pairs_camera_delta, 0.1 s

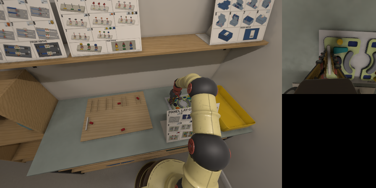R 319 88 1053, 0 64 77, 96 -22 17, 11. Base. Camera 904, 0 -64 -77

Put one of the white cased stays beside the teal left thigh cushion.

position x=-1 y=+3 z=+2 rotation rx=+0.0 ry=+0.0 rz=+0.0 grip=+15 | base forward=+0 left=+0 turn_left=+0.0
